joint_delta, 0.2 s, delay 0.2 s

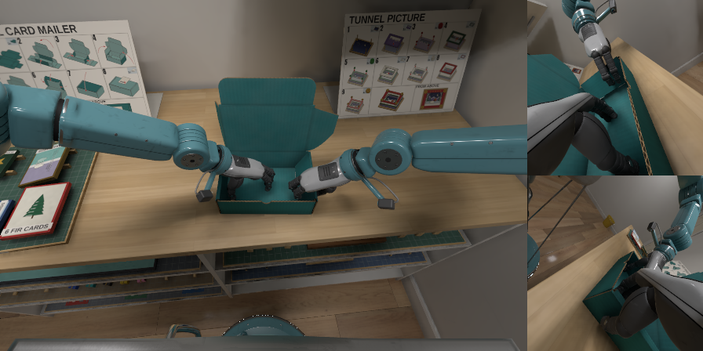R joints 93 46 -115 108 95 -23 -46, 448 -112 38, 24 6 -97, -5 100 5, 27, tips 15 26 124, 21 70 126, 4 67 126. L joints 97 26 -124 96 81 -18 6, 469 34 16, 1 -1 -100, -34 94 -1, 80, tips 15 1 124, 21 -92 126, 4 -96 125. Torso joints 290. Base. Head 0 54. Camera 146 0 536, 58 0 -81, 0 -100 0

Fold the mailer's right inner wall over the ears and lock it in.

R508479476495433506574498t500500500i500496499m501499499 L493497495493500500496498t500498500i500498500m500501500 T499 B500500500
